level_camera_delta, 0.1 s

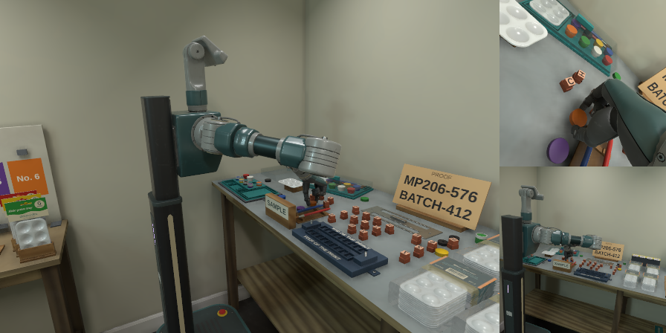R 237 462 1178, 0 100 0, 81 0 59, 17, tips 15 24 124, 15 68 126, 7 44 70, -10 40 62, -21 39 56. Base. Camera 488, -1 25 97, 100 4 0

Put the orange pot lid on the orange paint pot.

R479468526500491500485t501506499i501494499m500500498r500500499l500501498 B500500500
